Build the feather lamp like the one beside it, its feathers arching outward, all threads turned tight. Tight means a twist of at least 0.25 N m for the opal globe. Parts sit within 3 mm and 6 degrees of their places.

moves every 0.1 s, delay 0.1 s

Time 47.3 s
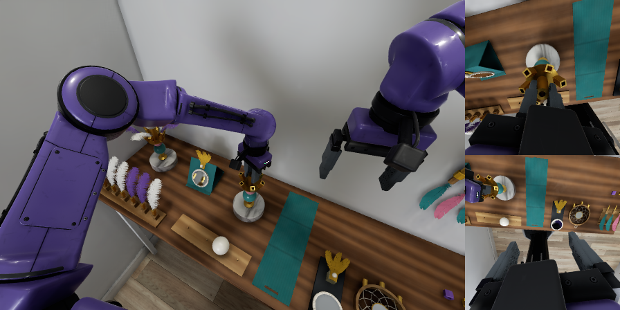C547 R555575309500600500597500476094e609524245 L516635354500600500564500423022e452542316

L500506500
L500506500e499506503
L500506500
L499505500
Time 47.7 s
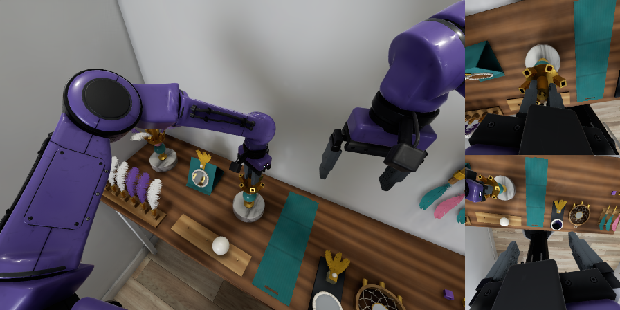C547 R555575309500600500597500476094e609524245 L516638354500600500564500423022e452543317

hold
hold
hold
L500500500500500500514
hold
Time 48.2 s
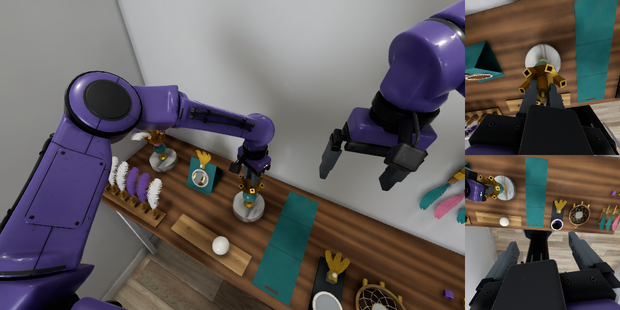C547 R555575309500600500597500476094e609524245 L516639354500600500564500423022e451544317

hold
L500500499
L500498499
L500488499
L499477500500500500486
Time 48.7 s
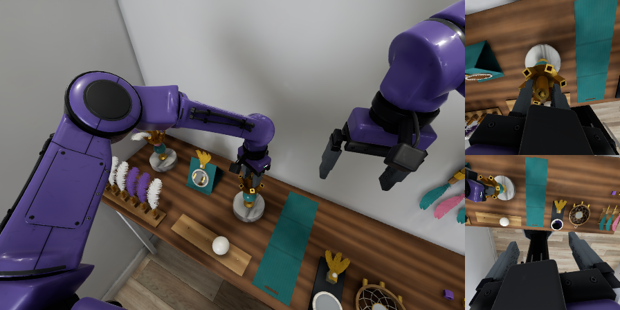C547 R555575309500600500597500476094e609524245 L516638354500600500564500423036e451543317

L494469499500499500500
L484470497501498499500
L463480493501495499500
L443493489502493498500e447480488
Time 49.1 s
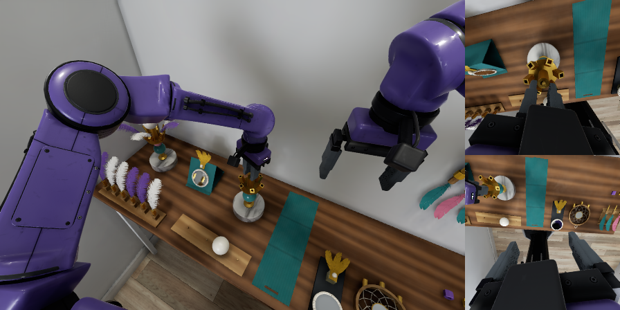C547 R555575309500600500597500476094e609524245 L512629353501600501565500424022e445536314

L429504486502491498500e437484485
L424510485502491497500e433489481
L423513485502491497500e435493477
L423515485503491498500e435498473
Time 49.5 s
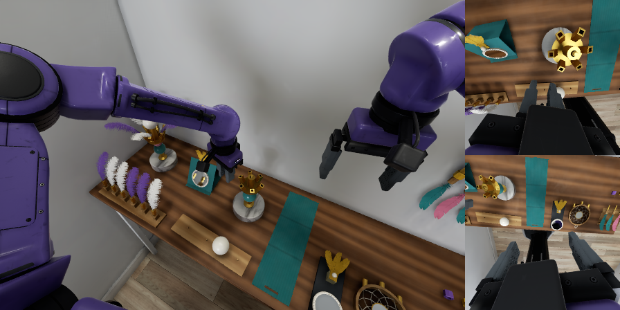C547 R555575309500600500597500476094e610524245 L489630349504600504572500431022e423532307

L423517484503491498500e437503470
L423519484503490498500e438509466
L424521485503490498500e440514463
L424524486503490499500e443520460
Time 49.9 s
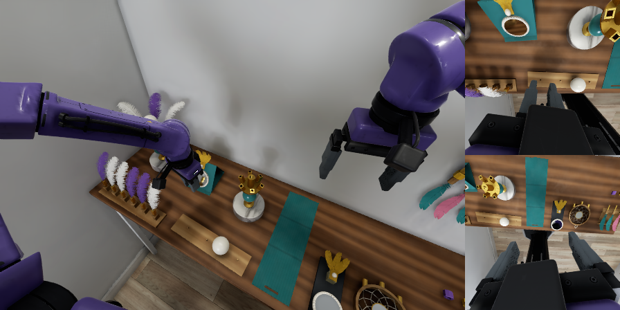C547 R555575309500600500597500476094e609524245 L462635344507599509580500439022e400534295

L426529486503491499500
L430535487502492499500e466515467
L439544490502492499500e490500486
L448549494502493500500e509492506
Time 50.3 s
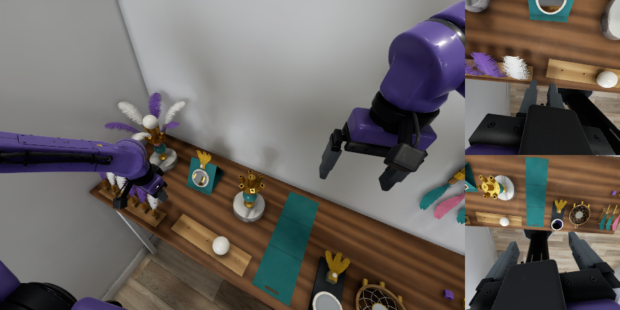C547 R555575309500600500597500476094e610524245 L437646339509599513585499448022e387540284

L465546499e513498518
L481536501501498501500
L493521502
hold
